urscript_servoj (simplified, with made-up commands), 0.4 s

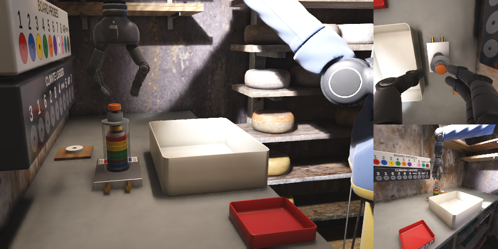R joints 4 134 -9 102 -76 42 157, 519 -717 1099, -1 0 -100, 58 -82 0, 49, tips 0 -38 177, 15 34 178, -15 34 178. Torso joints 497. Base. Camera 1162 -108 1222, -82 -52 -24, -53 85 -1
servoj([0.0642, 2.3444, -0.1511, 1.7795, -1.3219, 0.7325, 2.7414])
rq_move(172)
set_thumb([0.000, -0.038, 0.177])
set_index([0.015, 0.034, 0.178])
set_middle([-0.015, 0.034, 0.178])
set_torso([0.497])
set_base([0.000, 0.000, 0.0000])

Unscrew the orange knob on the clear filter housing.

servoj([0.0376, 2.3360, -0.1478, 1.7403, -1.3257, 0.7286, 2.7800])
rq_move(180)
set_thumb([0.000, -0.035, 0.176])
set_index([0.015, 0.033, 0.178])
set_middle([-0.015, 0.033, 0.178])
